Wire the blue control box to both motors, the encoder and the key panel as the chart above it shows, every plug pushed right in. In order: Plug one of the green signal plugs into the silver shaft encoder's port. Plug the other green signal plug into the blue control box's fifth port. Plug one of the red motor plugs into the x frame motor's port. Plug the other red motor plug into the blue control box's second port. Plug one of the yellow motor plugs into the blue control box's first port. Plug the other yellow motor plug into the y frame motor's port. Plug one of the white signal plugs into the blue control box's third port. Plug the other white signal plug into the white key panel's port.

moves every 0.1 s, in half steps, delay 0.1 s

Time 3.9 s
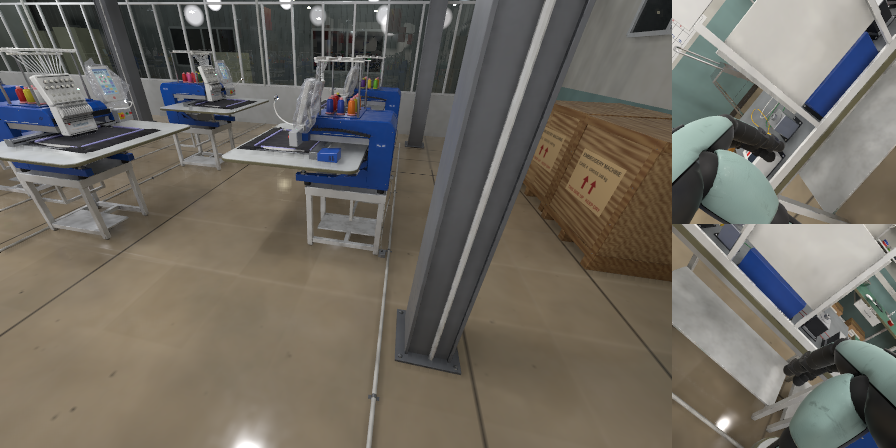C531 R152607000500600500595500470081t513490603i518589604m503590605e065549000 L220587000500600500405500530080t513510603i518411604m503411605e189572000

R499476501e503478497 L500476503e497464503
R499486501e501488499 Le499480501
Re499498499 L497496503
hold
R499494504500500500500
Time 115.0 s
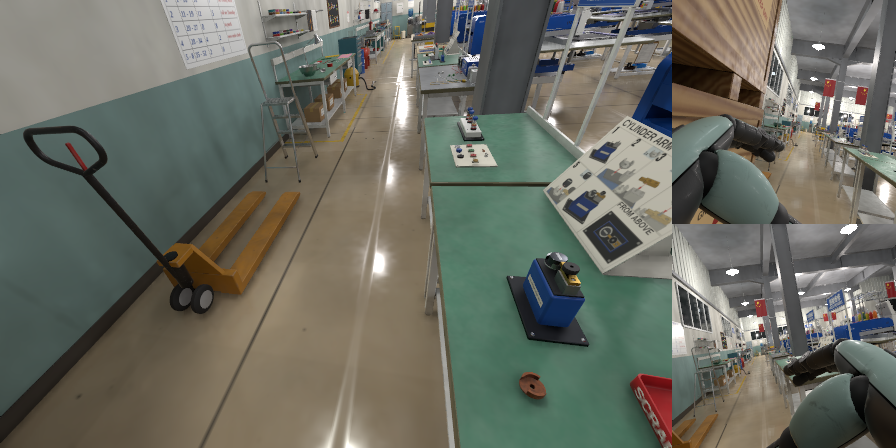C536 R435591003450536579566457562081t513490603i518589604m503590605e428569000 L321592027577535553536543417080t513510603i518411604m503410605e282569000

B566502500
B563502500
B561502499
B557502499
B553502499
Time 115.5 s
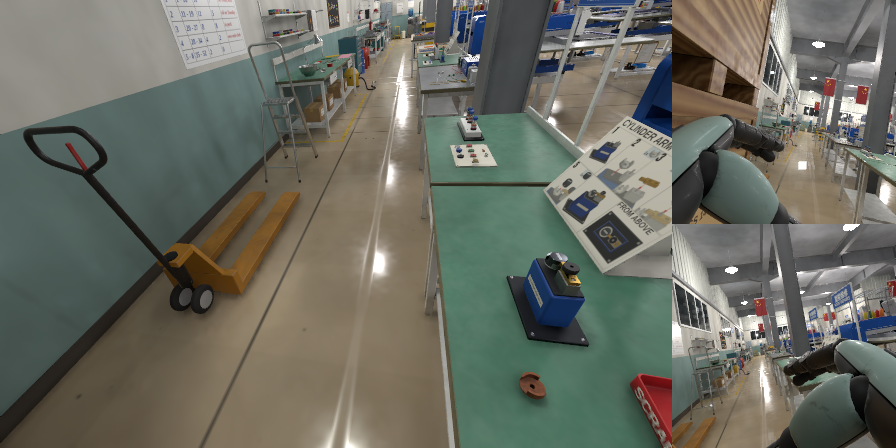C536 R442591039450536579566457561081t513490603i518589604m503590605e434569000 L327592063578535552536543417080t513510603i518411604m503410605e288569000

B550502500
B546502500
B542502499
B537502499
B532501500
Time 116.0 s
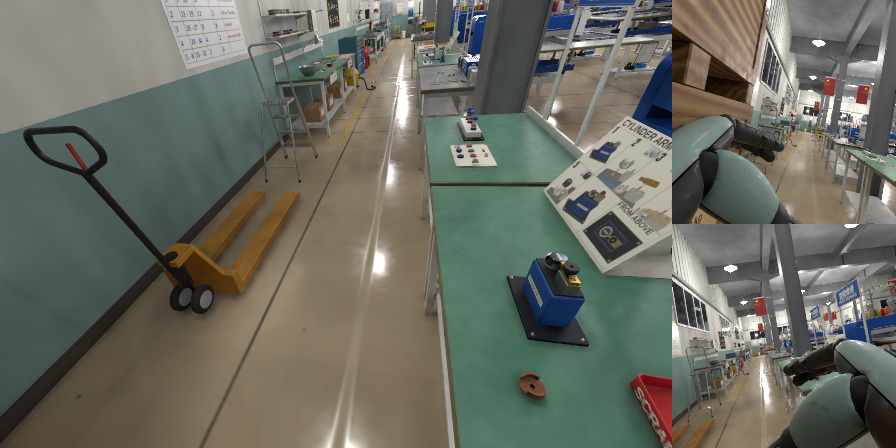C536 R446591065450536579566457561081t513490603i518589604m503590605e438569000 L332592089578535552536543417080t513510603i518411604m503410605e292569000

B527501500
B522501500
B517501500
B512500500
B506500500
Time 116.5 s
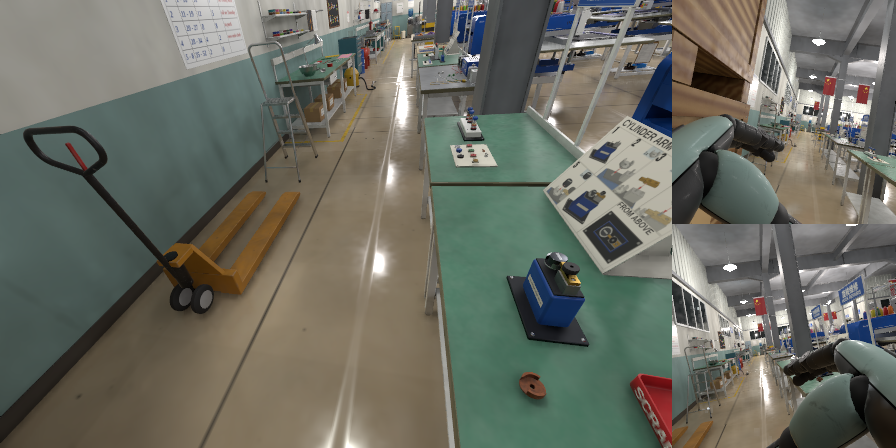C536 R449591079450536579566457561081t513490603i518589604m503590605e441569000 L334592103578535552536543417080t513510603i518411604m503410605e295569000

B503500500
B504500500
B509500500
B515501500
B520501500
